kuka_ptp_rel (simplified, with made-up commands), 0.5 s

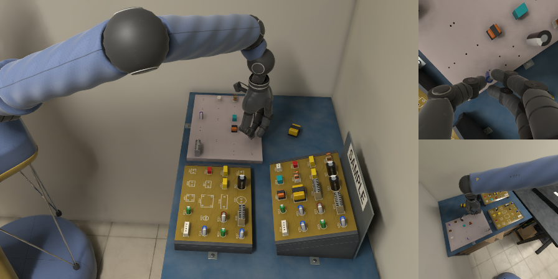R joints -20 124 3 100 -62 27 116, 646 -692 52, 3 2 -100, 100 -1 3, 3, tips 0 -14 177, 15 14 179, -15 9 177. Torso joints 548. Base. Camera -195 -1270 928, 55 50 -67, 68 -73 0

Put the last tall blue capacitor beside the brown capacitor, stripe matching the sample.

PTP_REL {A1 8.11, A2 3.56, A3 -8.02, A4 2.67, A5 0.67, A6 3.83, A7 -29.19}
GRIP(0.0)
SET_torso({t1 1.0})
